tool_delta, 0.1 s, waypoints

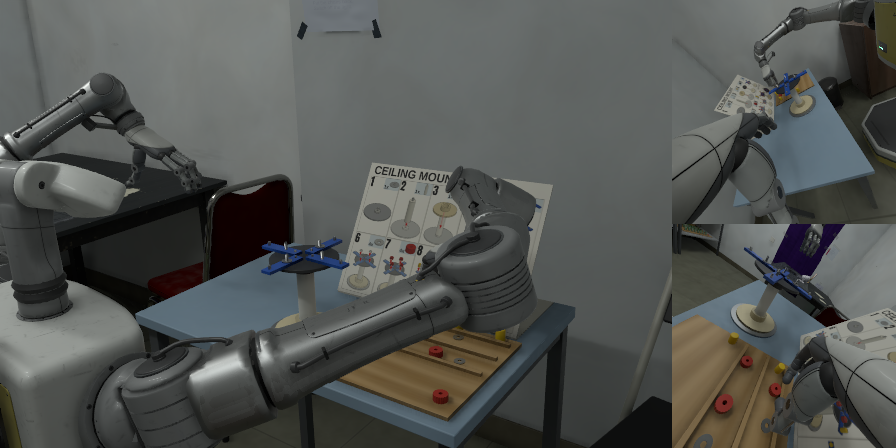R 173 533 1123, -3 100 2, -71 -3 71, 11, tips 16 31 122, 18 71 124, 7 47 80, -11 43 71. L -411 377 1430, 0 100 0, -93 0 38, 104, tips 6 35 118, 25 -136 118, 7 -137 118, -12 -138 114. Base. Camera 611, -1 31 95, 100 5 0

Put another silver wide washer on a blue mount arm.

R481478541501499501499t500500500i500500501m500500499r500500500 L500500500500500501500t500500500m500500500r500501501 B500500500
